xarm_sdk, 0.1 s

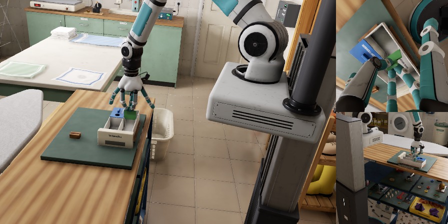R 541 -158 1001, -1 1 -100, -23 97 1, 6, tips 0 -10 147, 95 -31 143, 7 9 147, -7 9 147, -90 -29 144. Camera 79 922 1582, 23 -86 -45, -95 -30 9
arm.set_servo_cartesian([540.6, -158.3, 1000.6, 179.3, -0.4, -166.6])
arm.set_gripper_position(33)
arm.move_thumb(0.0, -10.4, 146.7)
arm.move_index(95.0, -30.9, 143.2)
arm.move_middle(6.5, 8.9, 147.2)
arm.move_ring(-6.9, 9.5, 146.7)
arm.move_little(-90.1, -29.3, 144.5)

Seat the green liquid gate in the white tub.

arm.set_servo_cartesian([540.0, -158.1, 998.0, 179.3, -0.4, -166.6])
arm.set_gripper_position(0)
arm.move_thumb(0.0, -1.4, 141.6)
arm.move_index(100.6, -32.9, 139.8)
arm.move_middle(1.1, 1.6, 142.2)
arm.move_ring(-3.0, 3.7, 142.6)
arm.move_little(-89.9, -29.1, 144.6)
